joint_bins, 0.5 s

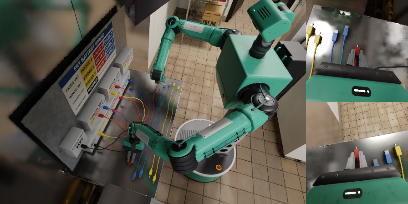R joints 83 38 -123 105 -108 94 -1, 469 -319 24, -15 -59 -79, -97 26 0, 14. L joints 85 33 -123 86 60 -81 141, 639 345 24, 15 59 -79, 97 -25 0, 14. Torso joints 641. Base. Camera 558 693 1043, -3 -61 -79, -100 -2 5

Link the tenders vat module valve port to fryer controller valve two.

148 129 127 148 119 135 101 0 153 129 128 163 122 124 106 0 127 128 128 128
